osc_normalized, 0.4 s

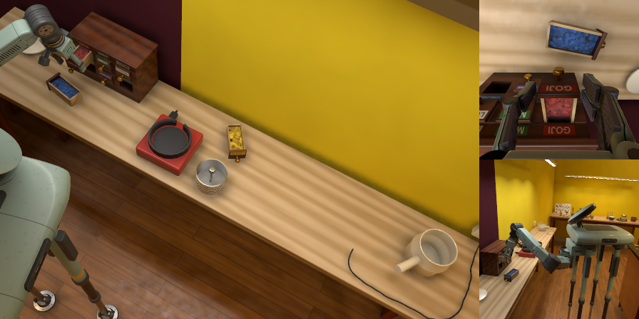R 697 41 155, 27 -8 -96, 29 96 1, 70. Base. Camera -261 -571 1377, 51 -1 -86, 19 -98 12

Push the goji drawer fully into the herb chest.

[-0.164, 0.049, -0.006, -0.069, -0.230, 0.002, -0.17, 0.000, 0.000, 0.000]
